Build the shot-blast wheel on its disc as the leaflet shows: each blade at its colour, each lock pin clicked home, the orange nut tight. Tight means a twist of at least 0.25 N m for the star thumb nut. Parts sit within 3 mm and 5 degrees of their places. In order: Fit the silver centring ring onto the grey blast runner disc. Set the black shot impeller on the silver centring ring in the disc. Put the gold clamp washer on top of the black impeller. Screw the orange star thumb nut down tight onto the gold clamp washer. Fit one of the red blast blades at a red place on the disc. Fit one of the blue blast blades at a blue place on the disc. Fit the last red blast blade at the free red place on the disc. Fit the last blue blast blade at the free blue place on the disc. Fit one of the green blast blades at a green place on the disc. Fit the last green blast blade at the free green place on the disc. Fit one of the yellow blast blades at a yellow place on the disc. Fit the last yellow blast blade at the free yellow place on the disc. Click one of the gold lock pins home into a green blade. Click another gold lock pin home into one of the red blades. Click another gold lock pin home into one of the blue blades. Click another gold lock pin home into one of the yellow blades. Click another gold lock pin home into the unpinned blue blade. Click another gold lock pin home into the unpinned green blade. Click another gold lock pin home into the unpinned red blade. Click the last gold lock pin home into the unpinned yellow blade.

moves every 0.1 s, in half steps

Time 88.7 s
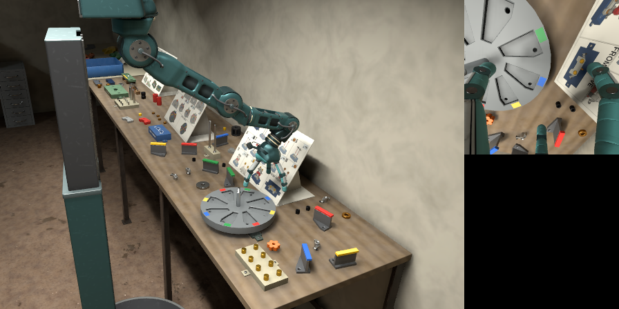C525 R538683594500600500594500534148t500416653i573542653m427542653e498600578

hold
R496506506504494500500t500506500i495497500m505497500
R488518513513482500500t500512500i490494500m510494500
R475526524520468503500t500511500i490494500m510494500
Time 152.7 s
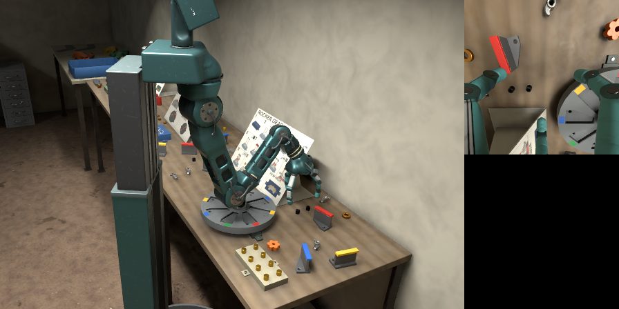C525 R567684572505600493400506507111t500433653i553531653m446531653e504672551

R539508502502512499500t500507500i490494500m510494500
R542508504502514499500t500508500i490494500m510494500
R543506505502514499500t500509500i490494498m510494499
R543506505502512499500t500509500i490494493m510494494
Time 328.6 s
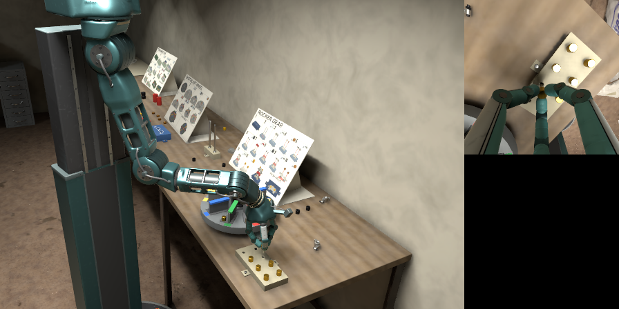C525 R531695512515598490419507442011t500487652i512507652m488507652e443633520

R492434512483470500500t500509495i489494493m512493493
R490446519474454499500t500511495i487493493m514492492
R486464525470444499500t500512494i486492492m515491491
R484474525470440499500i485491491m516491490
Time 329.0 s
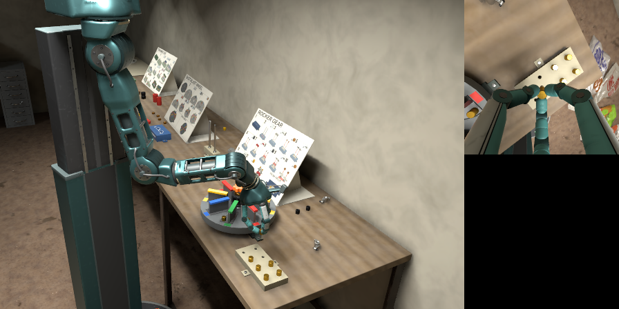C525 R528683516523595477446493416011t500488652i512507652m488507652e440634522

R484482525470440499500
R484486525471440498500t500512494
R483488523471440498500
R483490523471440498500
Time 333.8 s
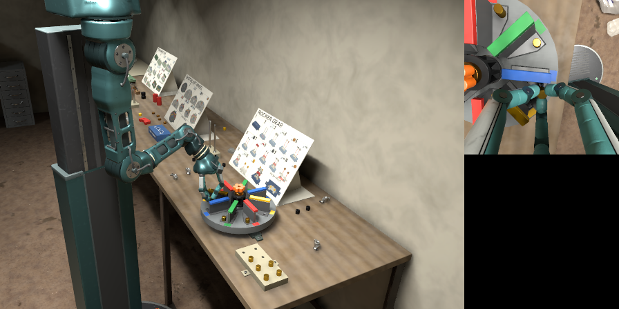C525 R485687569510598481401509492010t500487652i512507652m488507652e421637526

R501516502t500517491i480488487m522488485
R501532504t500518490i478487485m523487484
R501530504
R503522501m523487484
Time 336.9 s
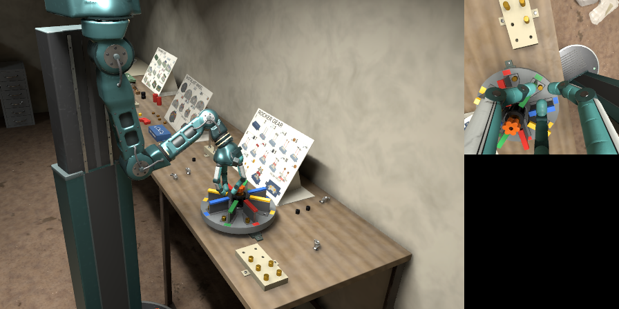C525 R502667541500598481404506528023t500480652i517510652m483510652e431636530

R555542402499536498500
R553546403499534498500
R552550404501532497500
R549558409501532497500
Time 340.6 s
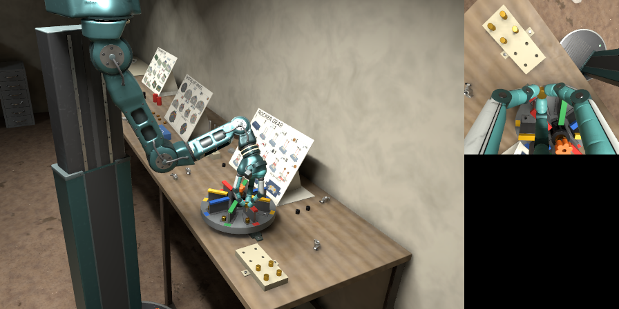C525 R517669535490598481425505566010t500487652i512507652m488507652e449631535

R494484534501502502500
hold
hold
hold
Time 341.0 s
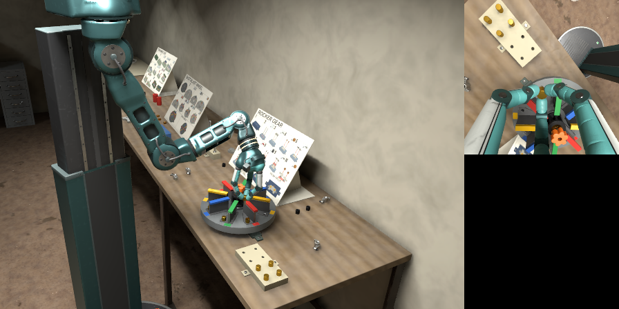C525 R516667539490598482425505566010t500487652i512507652m488507652e450630537

hold
B496500500
B484500502
B468500505
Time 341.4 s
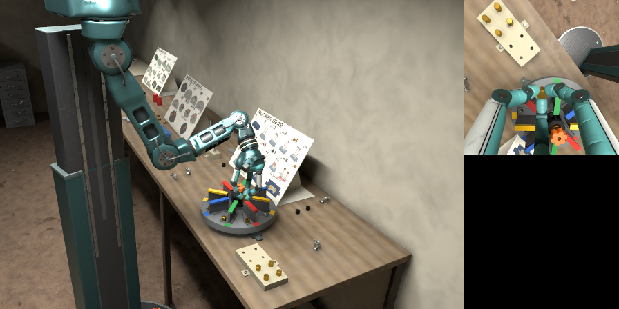C525 R515668540489598482425504566010t500487652i512507652m488507652e448630539

B456500507
B452500507
B457500507
B468500506
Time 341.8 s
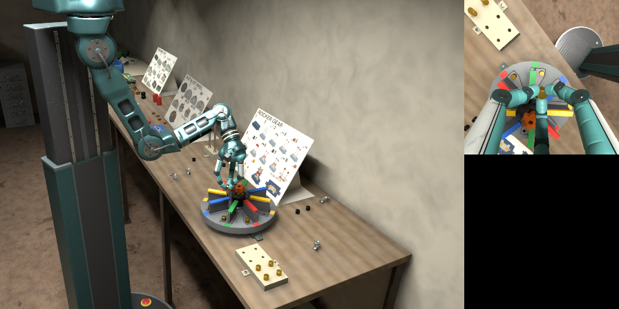C525 R499667558490598481424505565010t500487652i512507652m488507652e435630553

B484500503
hold
hold
hold
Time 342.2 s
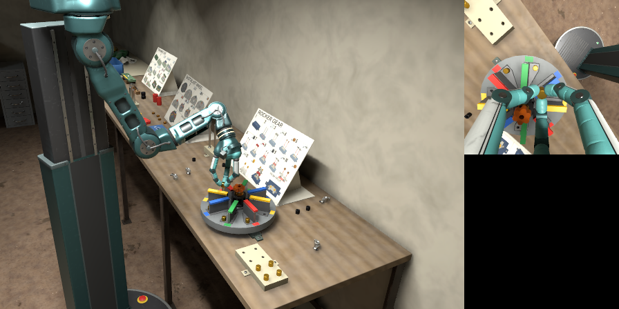C525 R498668560490598482424504564010t500487652i512507652m488507652e432630557

hold
hold
hold
hold
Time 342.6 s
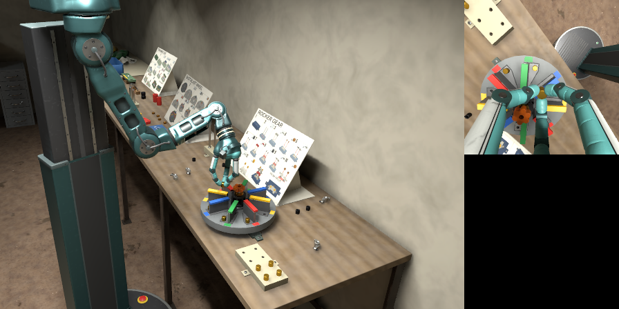C525 R497667560490598481424505565010t500487652i512507652m488507652e432630556

hold
R494502524
R483504558499500498500
R475504586497500497500
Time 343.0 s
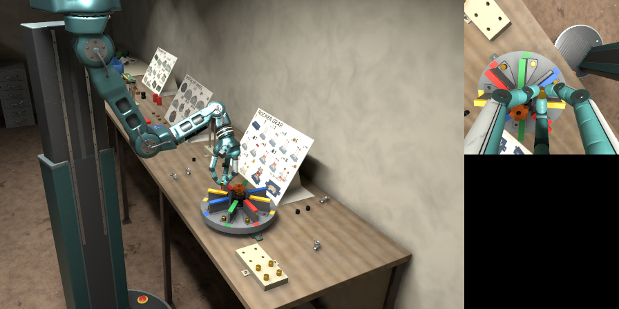C525 R497668563490598482424504565010t500487652i512507652m488507652e431630559

R470508603497500497500
R469520606499500496500
R469536595
R479558557499500498500
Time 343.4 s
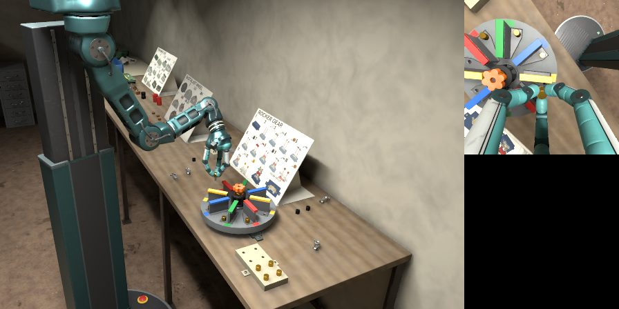C525 R490671585493598479424508564010t500487652i512507652m488507652e430628568

R492574518
R497568499
R500552496
R499528498
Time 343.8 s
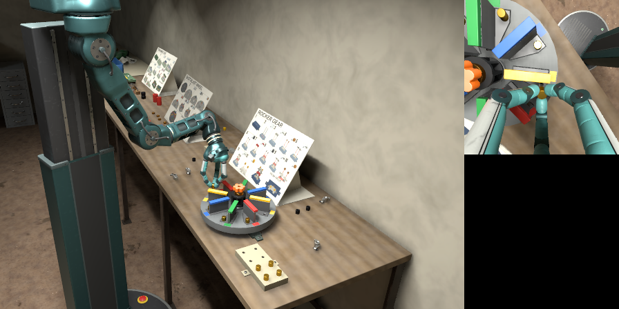C525 R488687590493597479424509564010t500487652i512507652m488507652e429628569

R500508500502500499500
hold
hold
R499516503t500514493i481490488m518490489
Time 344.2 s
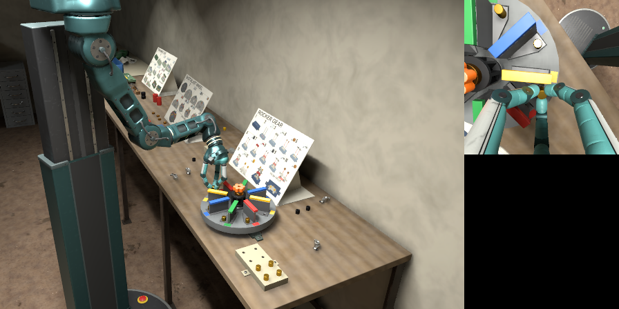C525 R488688590494598480424509564010t500487652i512507652m488507652e429628568

R500530504t500517490i478487484m522488485
R499528503i477487484m522487485
R501522502t500517490
R500520500
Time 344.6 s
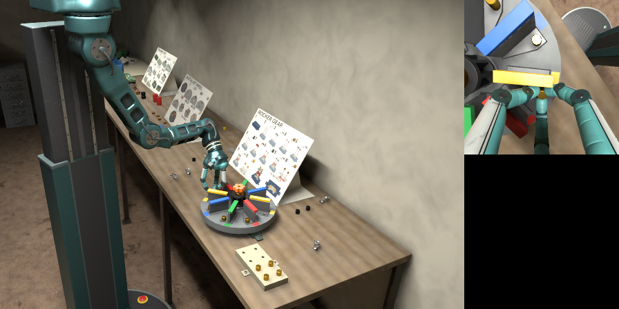C525 R487693590494598479424509564010t500488652i512507652m488507652e430628569

R499518496
R498518494
R499520496
R499522496
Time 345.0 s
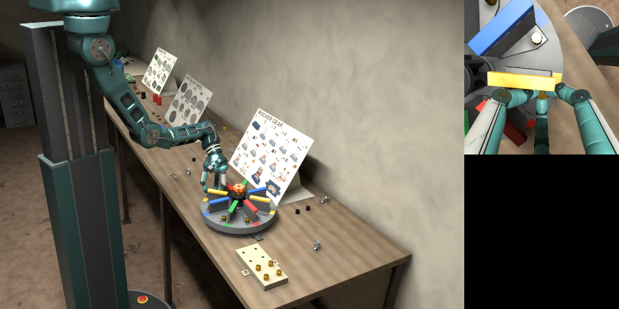C525 R487697590494598480424509564009t500488652i512507652m488507651e430627570

R499524496
R499522496
hold
hold
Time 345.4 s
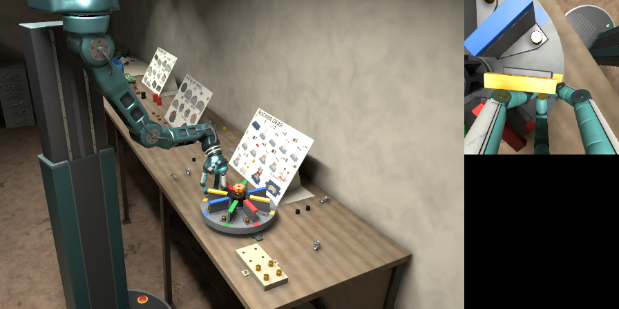C525 R487698590494598480424509564009t500488651i512507652m489507651e431627570

R499512498t500509496i488493494m511493494
R499508498t500500501i499500500m501500500
R499504498t500499500i501500500m499500500
R499496498t500499500i501500500m499501500
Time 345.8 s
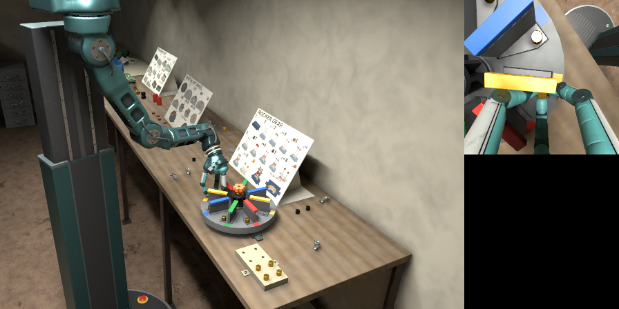C525 R488698590494598480424508564013t500485652i514508653m488507651e431627570

R501478502t500498499i501500499m498501500
R502456506500502500500t500498499i501501499m498501500
R500434504t500497500i503501500m498501500
R497416499t500497501m497501501
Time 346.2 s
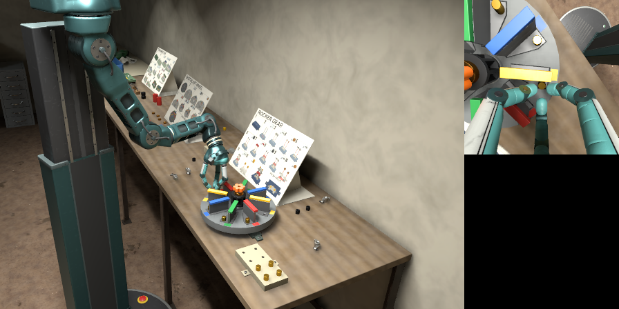C525 R488686591494598480425509565018t500483652i516509652m485509651e430628569

R500398494t500497501i502501501
R505386490m498501501
R513384478499500496500i501501500
R522390462500500494500t500499500
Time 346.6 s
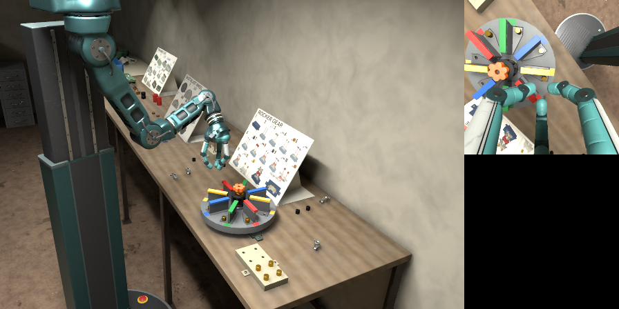C525 R490662587496598480425510565022t500480653i517510652m483510652e431628569

R533400445499502492500
R544412430497504493500
R550428417495510493500
R554442409496516495500
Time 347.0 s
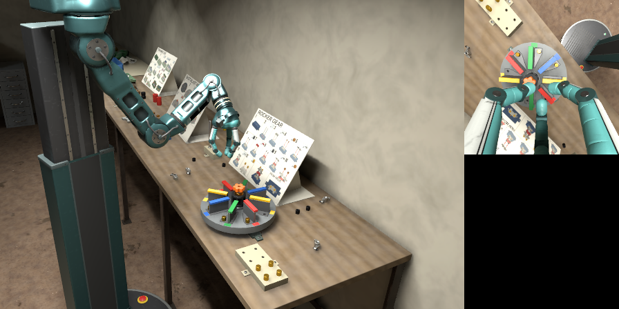C525 R500644571501598479429515569023t500480653i517510652m483510652e438625567

R555452402499522496500
R554460399501526497500
R548468405502526499500
R541474414502522499500
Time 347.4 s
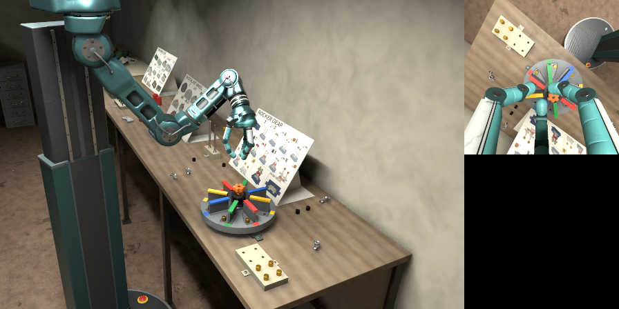C525 R510637553498598481442515580023t500480653i517510652m483510652e450620560

R530480433502518499500
R522486451502514499500
R512494474
hold
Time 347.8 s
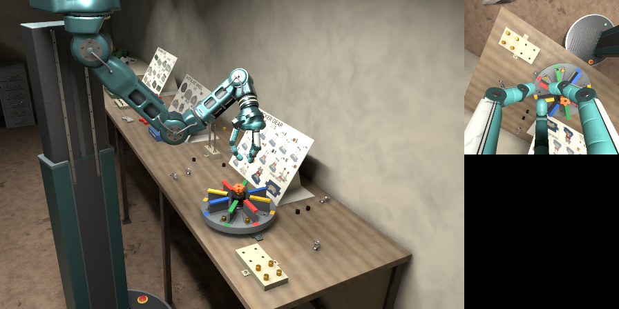C525 R516634542496598483450513586023t500480653i517510652m483510652e456616555

hold
hold
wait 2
R501500502
hold
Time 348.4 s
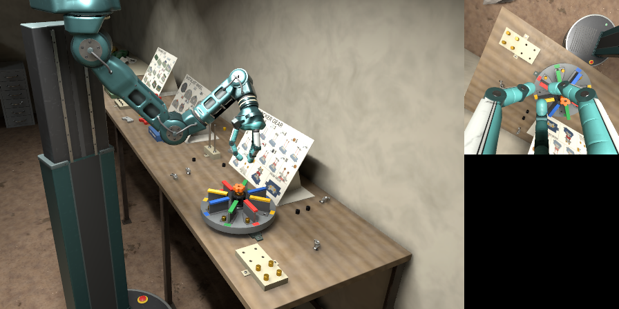C525 R515634542496598482450514586023t500480653i517510652m483510652e456617555

hold
hold
R500504500
R500512500e500512500
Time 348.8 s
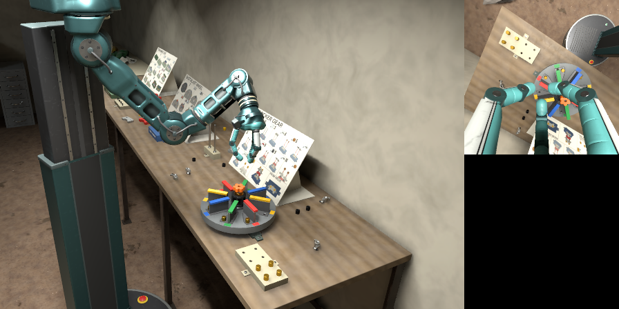C525 R516634542496598482450514585023t500480653i517510652m483510652e456617555

R500524500e502526499
R500536500e502536499
R500544500e497542499
R500552500e495544498
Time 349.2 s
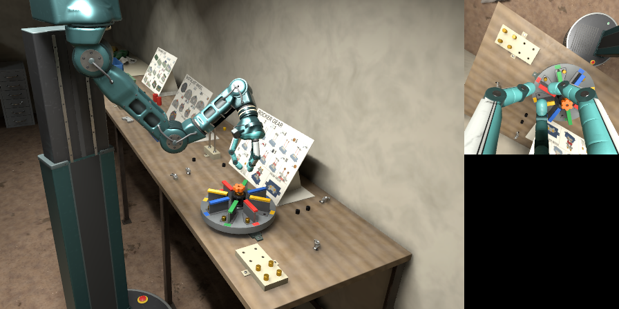C525 R516643542496598482450514585023t500480653i517510652m483510652e455624555

R500546500e497542499
R499540498e500540500
R500538500e502540499
R500540500e500542500
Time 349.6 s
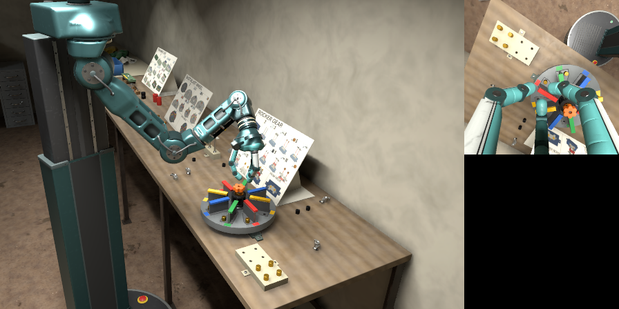C525 R516652542496598482450514585023t500480653i517510652m483510652e455633555

R500540500e500542500
R500540500e500540500
R500540500e500540500
R500542500e500540500
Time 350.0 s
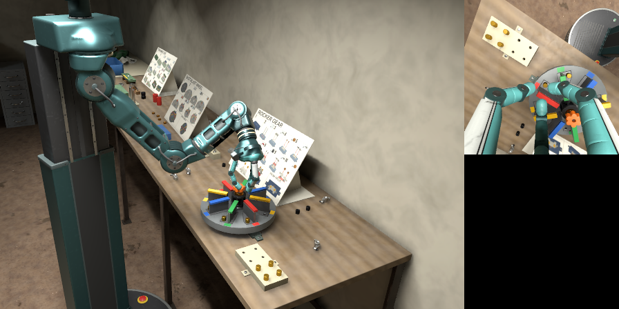C525 R516662542496598482450514585023t500480653i517510652m483510652e455642555

R498540501e500540500
R498538501e500540500
R500540500e502540499
R500538500e502540499
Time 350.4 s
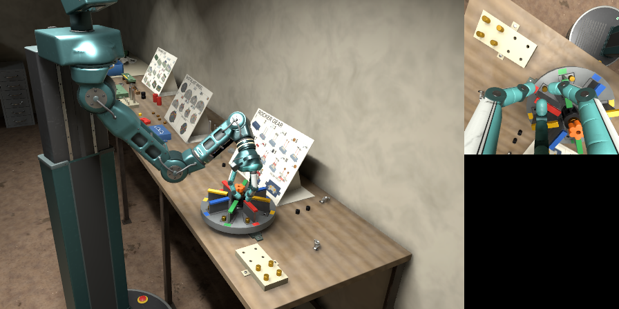C525 R515671542496598482450514585023t500480653i517510652m483510652e455651555

R500528500e506536500
R500516500e506524500
hold
hold
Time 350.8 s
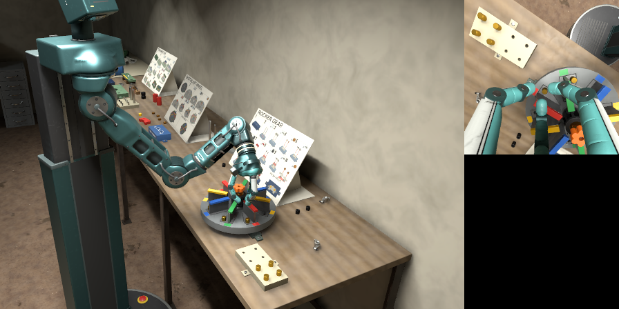C525 R516673542496598482450514586023t500480653i517510652m483510652e456657555

hold
hold
hold
R512508476506508500500
R527514452511516500500
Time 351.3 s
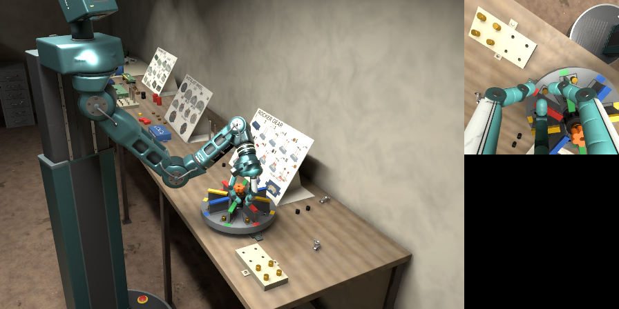C525 R516674541496599484452512587023t500480653i517510652m483510652e457656554

R540520425515522499500
R547524408519528499500
R549526398523532498500
R550528394524532495500
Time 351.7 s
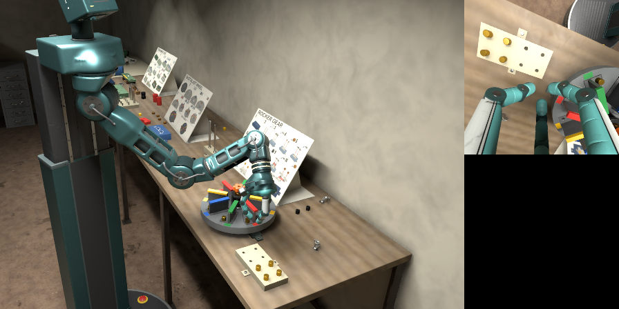C525 R525678525494600496468501595023t500480653i517510652m483510652e465649541

R547534393523532493500
R539540400522530492500
R528556426516522492500
R516568458509512495500
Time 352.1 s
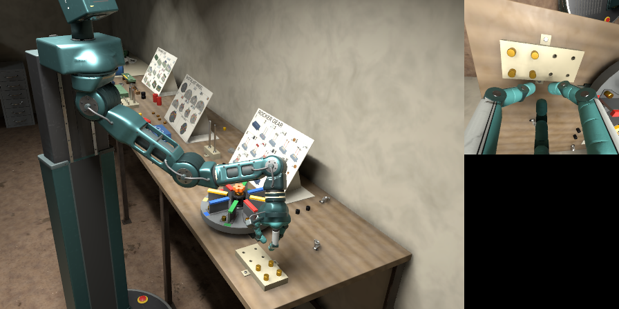C525 R535689502499599516491484598023t500480653i517510652m483510652e471638526

R507566485503506497500
R502554499
R500546504
R500536506
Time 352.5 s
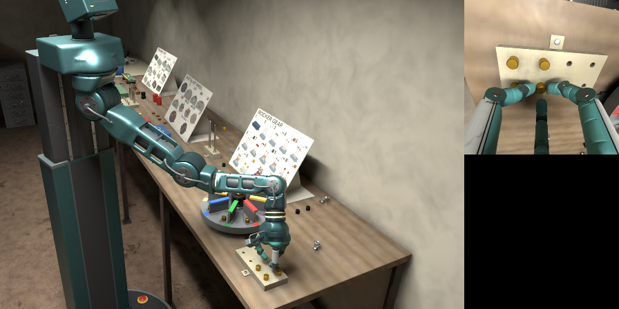C525 R536701501500598518494482598023t500480653i517510652m483510652e471638525

R501520504
hold
hold
Rt500502500i498499500m502499500
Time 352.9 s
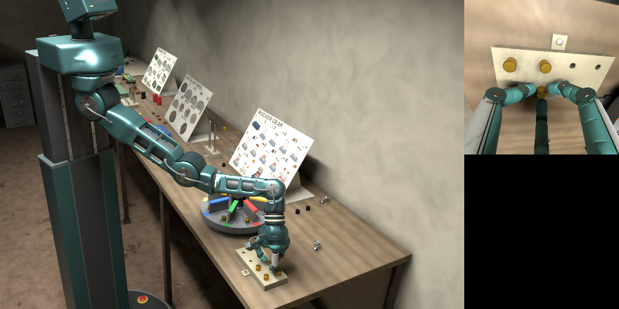C525 R536704501501598517493483598022t500481652i517510652m483510652e471638525

Rt500504500i496498500m504498500
Rt500504500
R500502500t500504500i496498500m504498500
Rt500504500i496498500m504498500
Rt500499500i496498500m501500500
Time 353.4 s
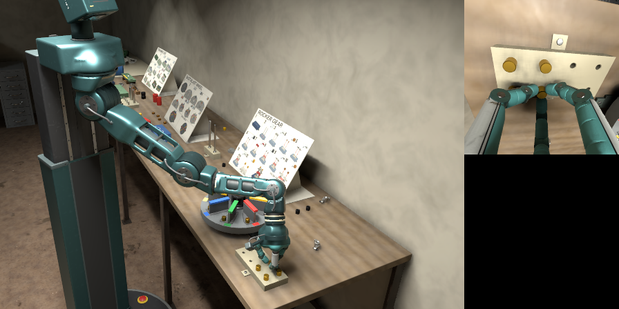C525 R537704501501598517493483598013t500486652i513508653m487508653e471637525

Rt500503498i495497497m506496496
Rt500508496i489494493m512493493
R500500500t500513494i485491490m517490490
R500490500m516491491
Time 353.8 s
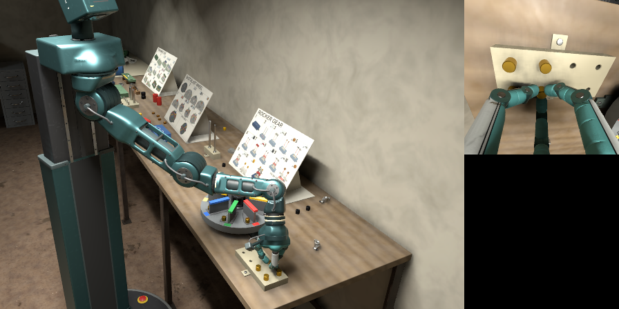C525 R536704501501598518493483598011t500487652i512507652m488507652e471638525

R501478502500498500500
R501468502
R500460504
R501442515500498500500
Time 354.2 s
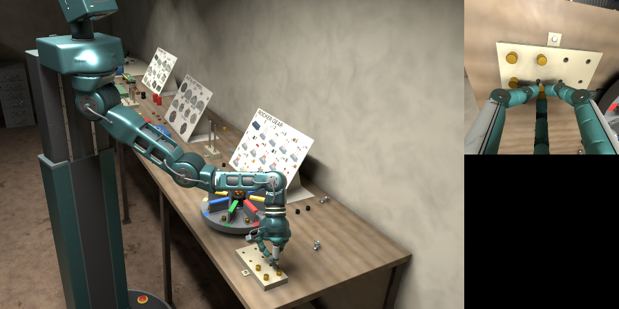C525 R537696502501598517492483598010t500487652i512507652m488507652e471638525

R504428533501494502500
R510432567501488504500
R512444596501482504500
R512456613503480503500
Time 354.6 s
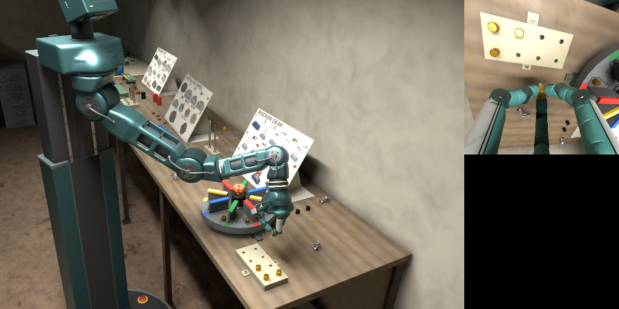C525 R538682518497598518483482597010t500487652i512507652m488507652e473638532

R511464620503478503500
R510470618503478503500
R508472619503478501500
R504474618503478501500
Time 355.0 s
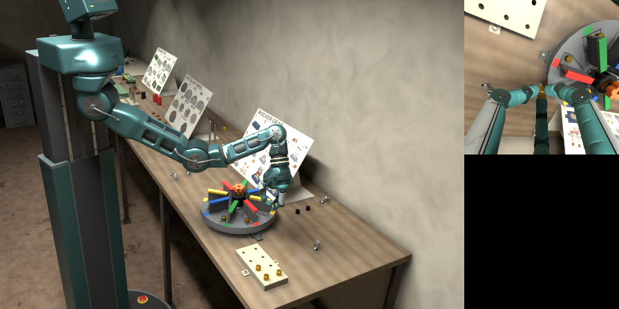C525 R540676545493598519467480592010t500487652i512507652m488507652e475636545

R503474621503478501500
R501476621504478499500
R498482620503478497500
R497498618503478497500
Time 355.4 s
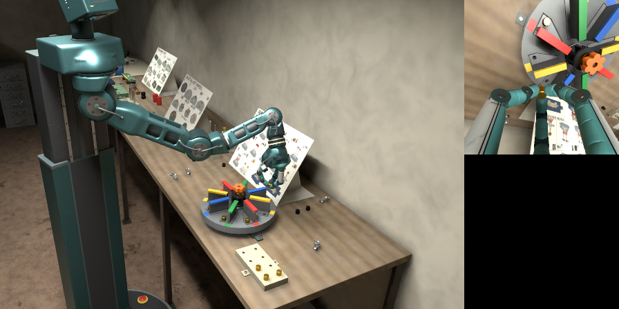C525 R539671568491598519453479586010t500487652i512507652m488507652e475632559

R496518608504480499500
R496548570502488499500
R498570529
R500570504
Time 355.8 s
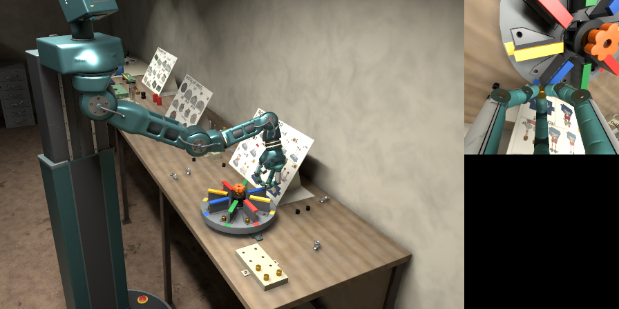C525 R538681585489598518445479581010t500487652i512507652m488507652e473632567

R500554500
R500528500501500497500
hold
Rm515490491
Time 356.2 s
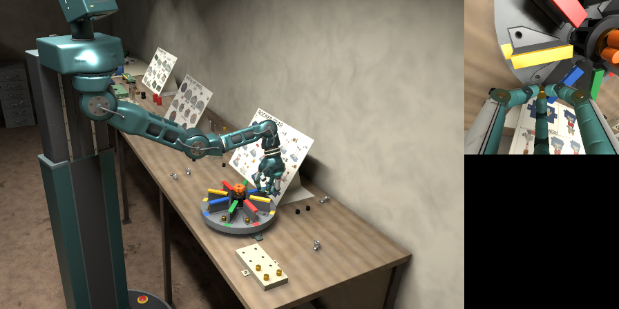C525 R538688585490598519445479581010t500487652i512507652m488507652e472634567

R499500498m515490491
Rm514490491
Rm514490491
Rm514490491
Ri486491492m514490491
R499500498i486491492m514490491
